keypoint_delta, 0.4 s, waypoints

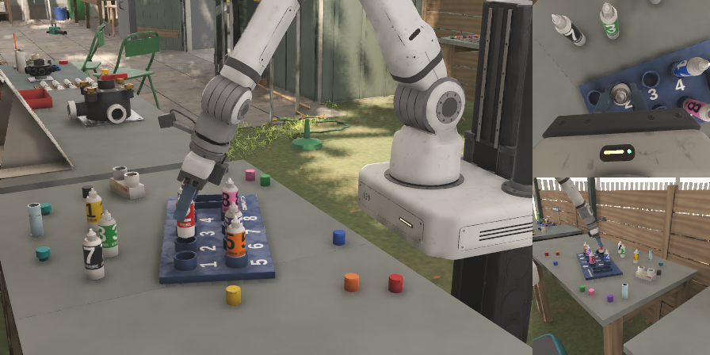R -154 450 1157, -38 92 6, 15 0 99, 31. Base. Camera 1383, 0 32 95, 100 1 0

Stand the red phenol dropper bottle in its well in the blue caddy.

R500517500500499504499499496 B500500500
